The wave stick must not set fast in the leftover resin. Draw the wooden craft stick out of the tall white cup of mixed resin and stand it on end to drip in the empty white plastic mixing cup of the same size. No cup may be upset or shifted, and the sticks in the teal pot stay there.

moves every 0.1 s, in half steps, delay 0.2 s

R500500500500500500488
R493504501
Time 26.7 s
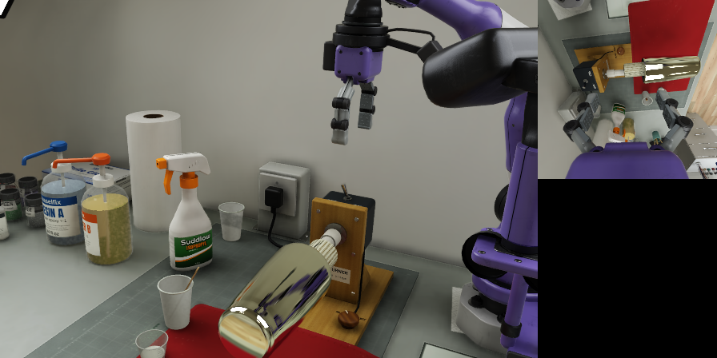C521 R528544418500600500452500412082

R483512503499500502475
R464524505500498504500
R446538507499496506475
R429550510500494509500
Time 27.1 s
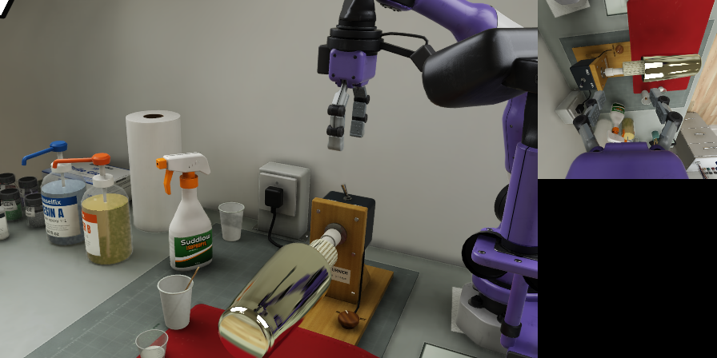C521 R524546419498600500452499412057

R416560513499494511485
R412564513498494513500
R412564513500492513500
R413566511501490512500
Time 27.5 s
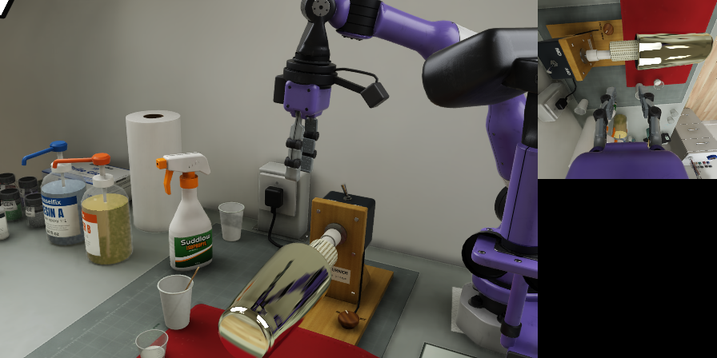C521 R506559421492600499457495410033

R414568512501490512500
R419568512501492512500
R424566510502492510500
R434560508502494510500
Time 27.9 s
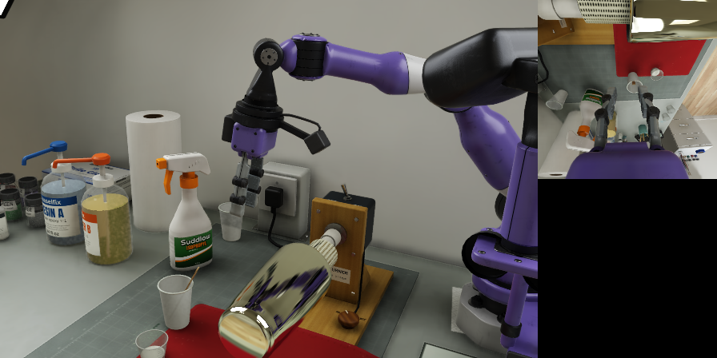C521 R488574424485599499463493407033

R448552506501496507500
R463538504500496504500
R477524502500498504500
R488512501
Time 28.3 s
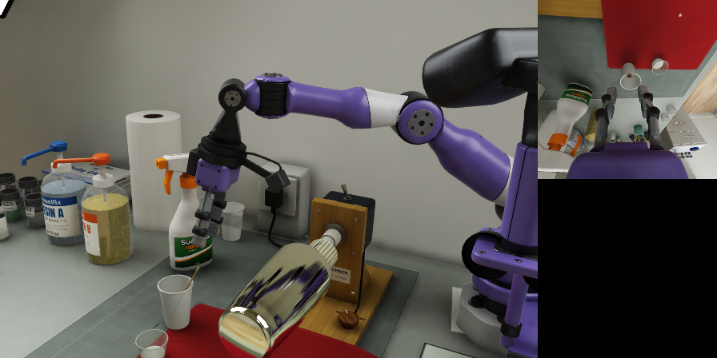C521 R476585425481598499467493406033

hold
hold
R498502499
R497514496
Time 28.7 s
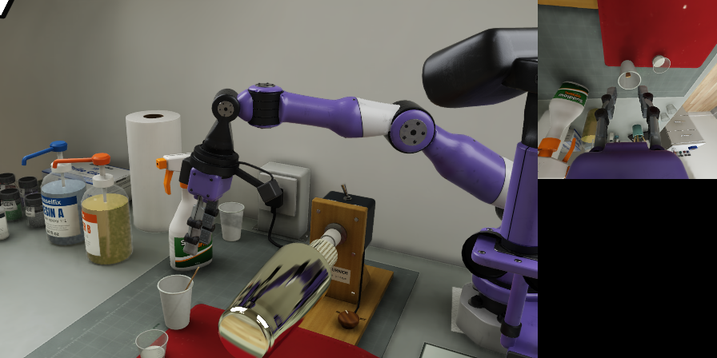C521 R475587426479598499467492406033

R495530496499502497500
R495544496500504496500
R495552496501502494500
R495544497500500496500
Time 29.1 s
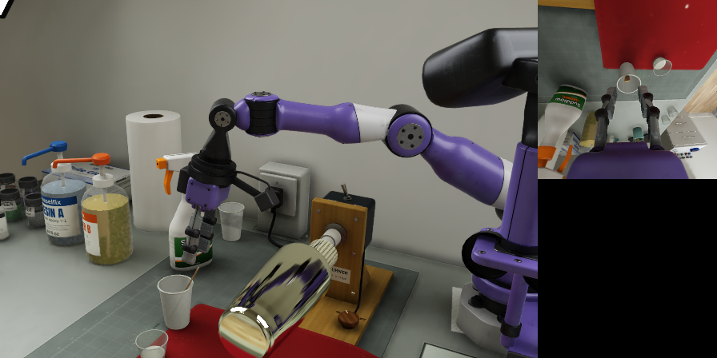C521 R474593425481598499466493406033

R496528500499500497500
R499512502
R500504500
hold
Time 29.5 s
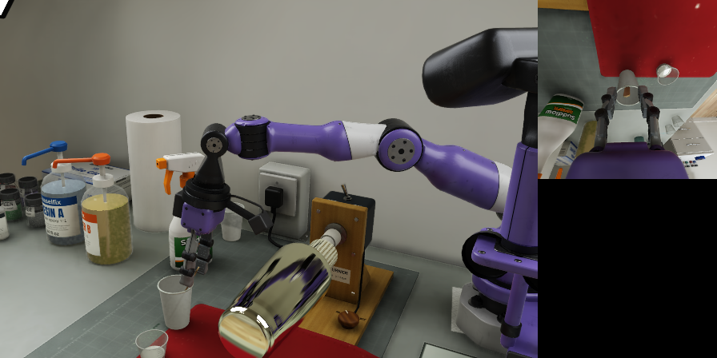C521 R473600424484599499465494406033

R501500498500500500467
hold
R500500500
hold
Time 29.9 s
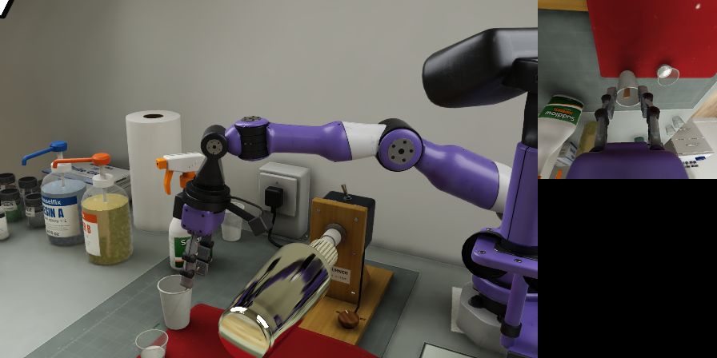C521 R473600424484599499465494406033

hold
hold
hold
hold
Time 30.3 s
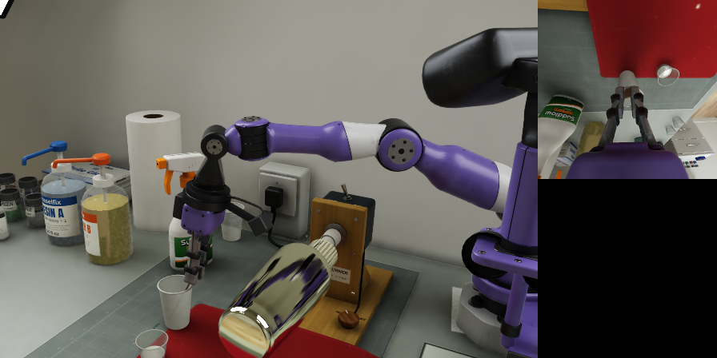C521 R473600424484599499465494406009

hold
hold
hold
R503486499
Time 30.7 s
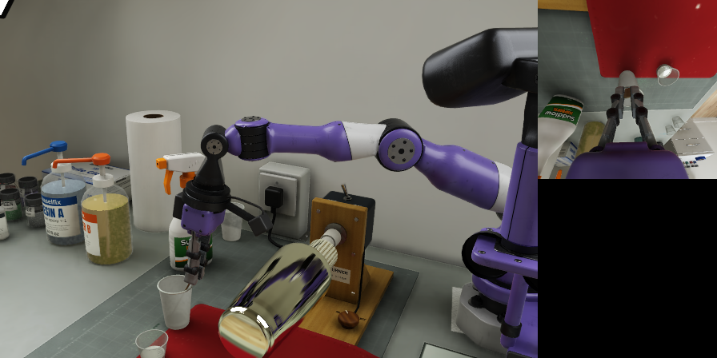C521 R473600424484599499465494406009

R507470499
R512450499501500503500
R514432498500500504500
R518426500500502504500
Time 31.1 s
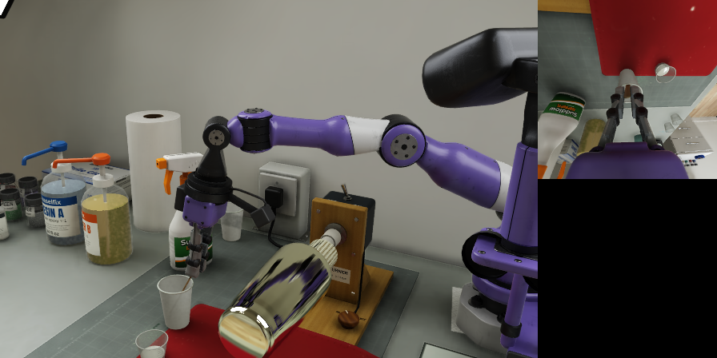C521 R475594424483598500465493406009

R520430505499508506500
R532446517495528506500
R544466534489554508500
R551484551484578510500
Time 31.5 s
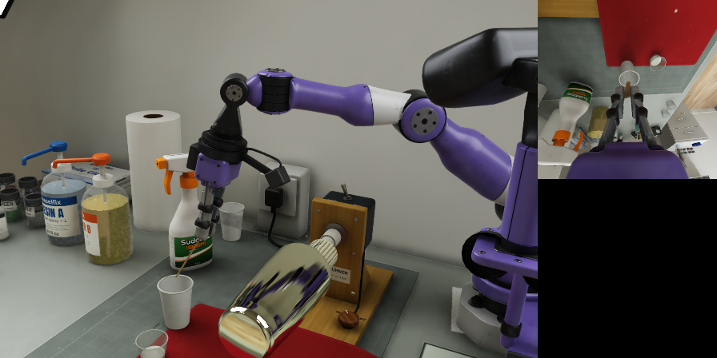C521 R480579426478598500456490411009

R556496564480594510500
R551502571477600511500
R539502576475602510500
R525498583474604512500
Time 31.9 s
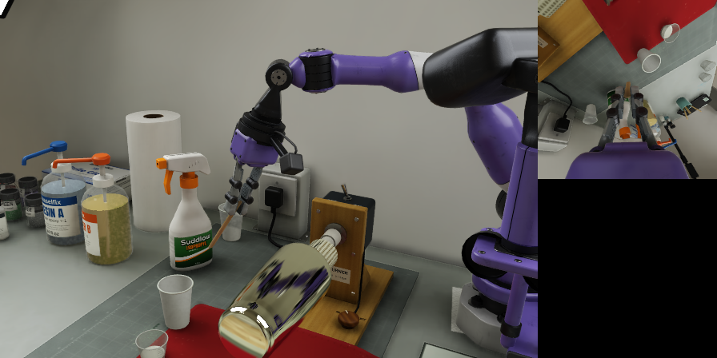C521 R491577439470595503413473459009

R509498588475606515500
R494498597474606517500
R482496602473604520500
R471494608472602522500
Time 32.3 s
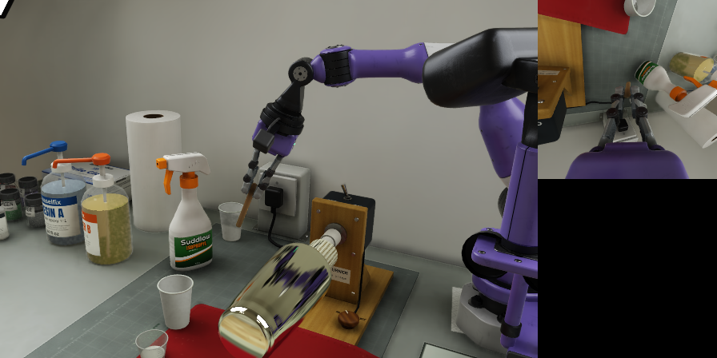C521 R494576458464593510416463540009

R465496610474598523500
R466498604476588522500
R472500595479578521500
R479504581482562518500
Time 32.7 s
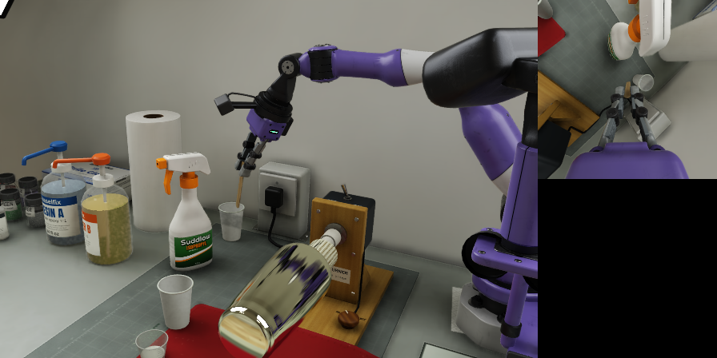C521 R487575482460590519472468591009

R485508564489544515500
R493512543494528508500
R499512526498514504500
R498506513499506502500
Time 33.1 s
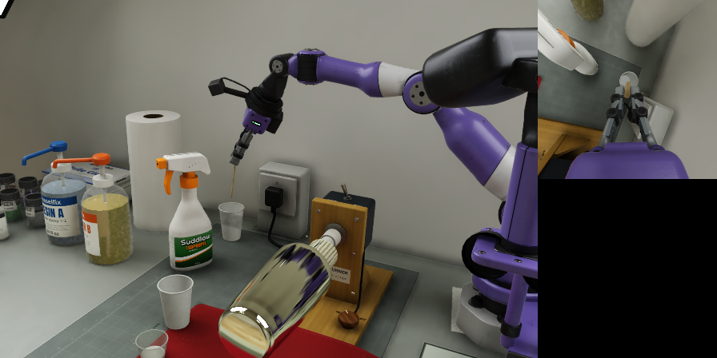C521 R484576496459588525510477597009

hold
hold
hold
R499516497
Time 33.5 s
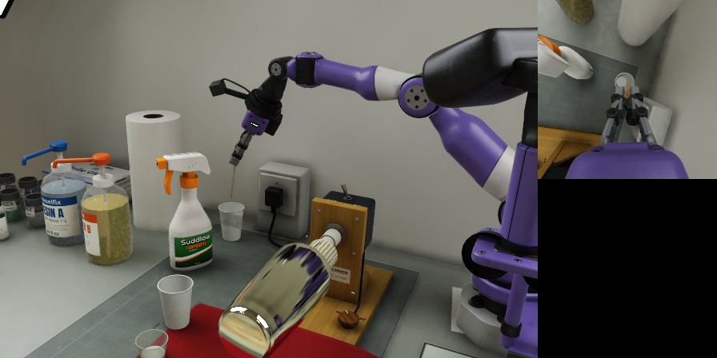C521 R484577498459587526512478597009

R500534496502498501500
R499552497503498504500
R500566500
R502568501501500503500
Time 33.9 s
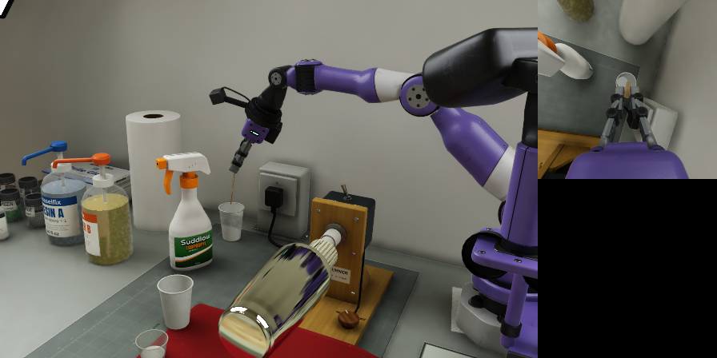C521 R484584497458587526512477597009

R502560501501500503500
R502544501501500503500
R502528501
R500512500
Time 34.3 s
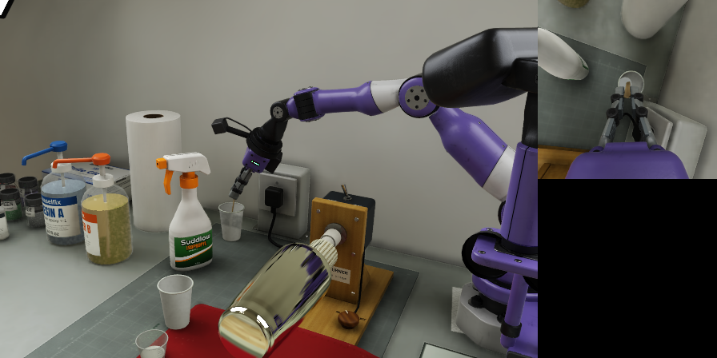C521 R484597497456586527512476596009

hold
hold
R500500500500500500518
hold
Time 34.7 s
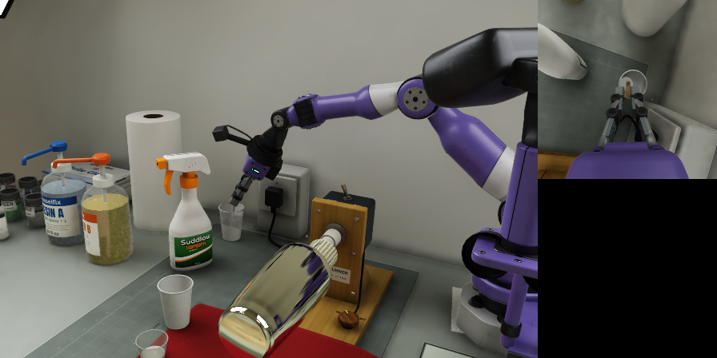C521 R484598497456586527512476596009

hold
hold
hold
hold
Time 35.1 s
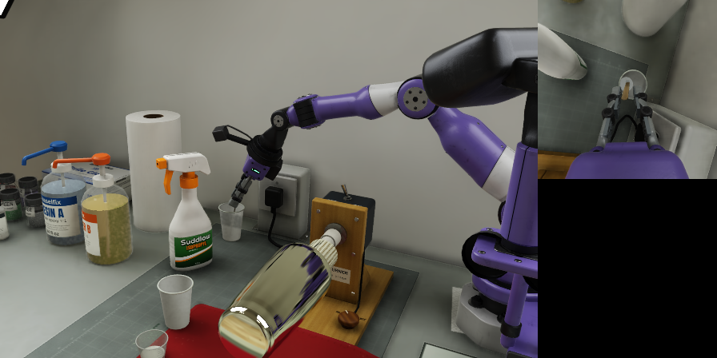C521 R484599497456586527512476596027

R500498500500500500505
R504490497
R509478495500500500506
R516460490
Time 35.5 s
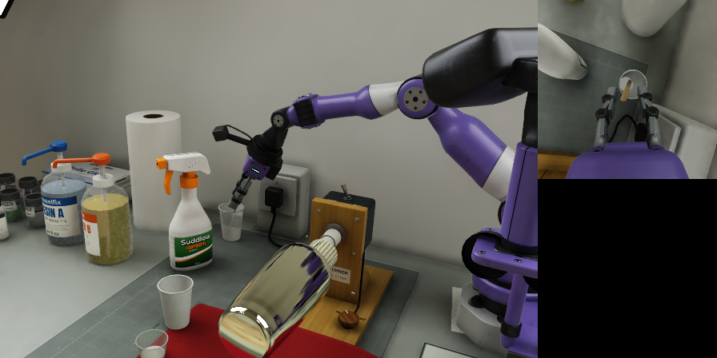C521 R485598497456586527512476596032

R522444486500500500506
R522442486
R519450489500500500506
R512466493
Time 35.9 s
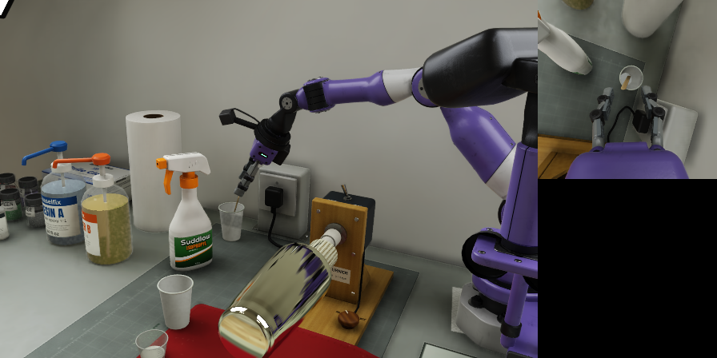C521 R489587495455585527512476596043

R509480495
hold
R500498500
hold
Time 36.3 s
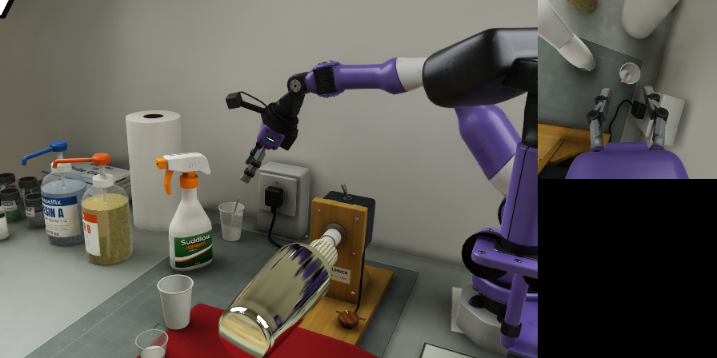C521 R491582493455585527512476596049

hold
hold
hold
hold
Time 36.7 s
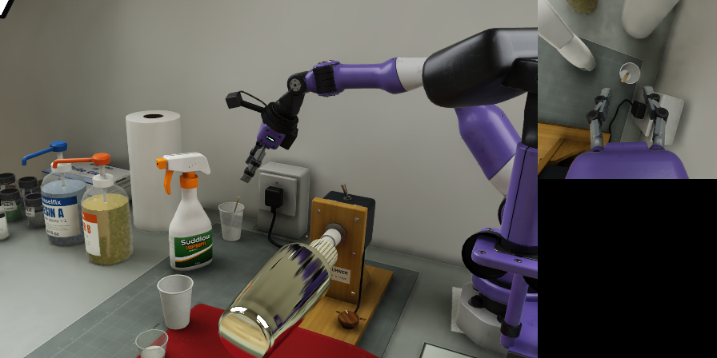C521 R491581493455585527512476596049

hold
hold
hold
hold
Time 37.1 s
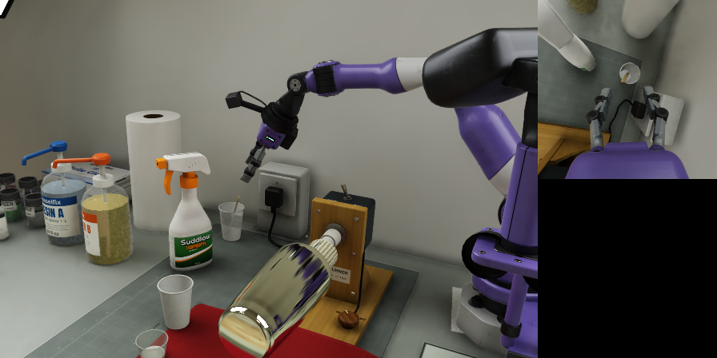C521 R491581493455585527512476596049

hold
hold
hold
hold
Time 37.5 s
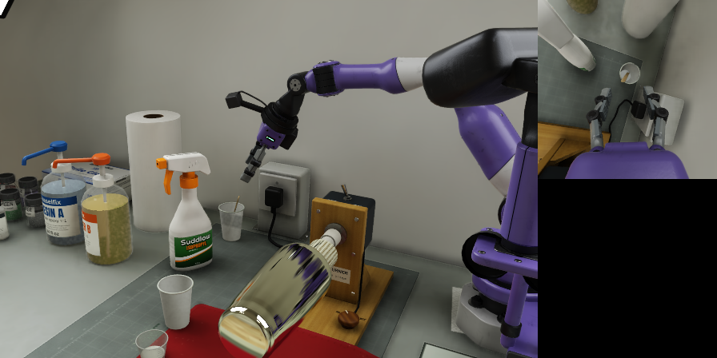C521 R491581493455585527512476596049

hold
hold
hold
hold
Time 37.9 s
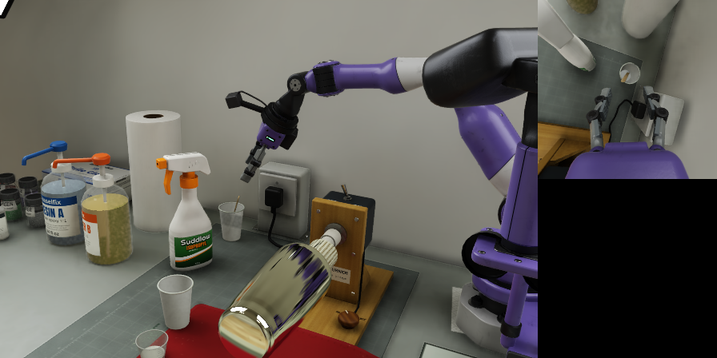C521 R491581493455585527512476596049

done
